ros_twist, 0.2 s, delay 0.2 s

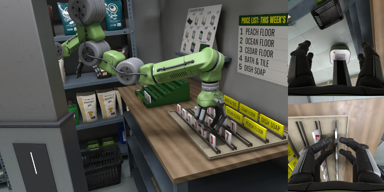R -7 -654 91, 0 0 -100, -40 92 0, 16, tips 19 -16 147, 18 16 146, -18 16 146, -18 -16 147. L 639 102 167, 0 0 -100, 0 -100 0, 126, tips 18 74 147, 18 -74 147, -18 -74 147, -18 74 147. Base. Camera -852 -596 503, 93 20 -31, 18 -98 -9

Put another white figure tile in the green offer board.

right_twist: {linear: {x: 0.003, y: 0.001, z: -0.058}, angular: {x: 0.00, y: 0.00, z: 0.00}}
right_gripper: {position: 0.009}
right_thumb: {thumb_x: -0.005, thumb_y: 0.027, thumb_z: 0.002}
right_index: {index_x: 0.000, index_y: -0.025, index_z: 0.000}
right_middle: {middle_x: 0.000, middle_y: -0.017, middle_z: -0.002}
right_ring: {ring_x: 0.000, ring_y: 0.026, ring_z: 0.000}
left_twist: {linear: {x: 0.000, y: 0.000, z: 0.000}, angular: {x: 0.00, y: 0.00, z: 0.00}}
left_gripper: {position: 0.126}
left_thumb: {thumb_x: 0.000, thumb_y: 0.000, thumb_z: 0.000}
left_index: {index_x: 0.000, index_y: 0.000, index_z: 0.000}
left_middle: {middle_x: 0.000, middle_y: 0.000, middle_z: 0.000}
left_ring: {ring_x: 0.000, ring_y: 0.000, ring_z: 0.000}
cmd_vel: {linear: {x: 0.000, y: 0.000}, angular: {z: 0.00}}
